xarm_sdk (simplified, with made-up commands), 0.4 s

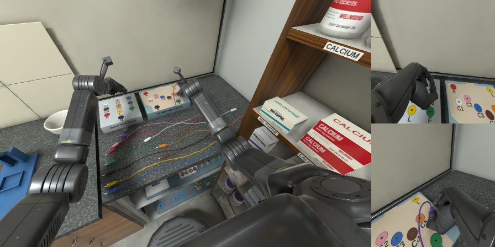R 699 -253 63, 58 35 -73, 55 -83 3, 11, tips 17 28 107, 17 66 108, 6 44 73, -10 41 65, -22 39 58. L 723 25 130, 25 -62 -74, -92 -39 1, 0, tips 17 -39 106, 19 -55 108, 6 -44 70, -10 -41 62, -21 -40 56. Base. Camera 72 -30 538, 62 -25 -75, -37 -93 0
right.set_servo_cartesian([699.2, -253.5, 63.3, 177.4, -42.8, 35.3])
right.set_gripper_position(100)
right.move_thumb(17.0, 28.5, 106.9)
right.move_index(17.4, 65.5, 108.1)
right.move_middle(6.4, 44.0, 72.7)
right.move_ring(-9.8, 40.5, 64.5)
right.move_little(-21.6, 39.1, 58.4)
left.set_servo_cartesian([722.7, 25.3, 129.9, 179.3, -42.0, -66.7])
left.set_gripper_position(0)
left.move_thumb(17.3, -38.5, 106.0)
left.move_index(18.9, -54.6, 107.6)
left.move_middle(6.4, -43.7, 69.7)
left.move_ring(-9.7, -40.8, 61.9)
left.move_little(-21.4, -39.9, 56.2)
base.move(0.0, 0.0, 0.0)

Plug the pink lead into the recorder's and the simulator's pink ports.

right.set_servo_cartesian([694.9, -255.1, 75.1, 175.9, -42.7, 37.0])
right.set_gripper_position(117)
right.move_thumb(17.0, 27.5, 106.9)
right.move_index(17.4, 67.1, 108.0)
right.move_middle(6.4, 43.2, 74.1)
right.move_ring(-9.8, 40.4, 65.9)
right.move_little(-21.6, 38.8, 58.8)
left.set_servo_cartesian([720.7, 29.0, 130.0, 177.9, -39.5, -66.5])
left.set_gripper_position(106)
left.move_thumb(17.3, -28.0, 106.5)
left.move_index(16.9, -66.7, 107.6)
left.move_middle(6.4, -43.7, 73.1)
left.move_ring(-9.8, -39.9, 66.2)
left.move_little(-21.4, -38.9, 59.2)
base.move(-0.2, 0.0, 0.0)
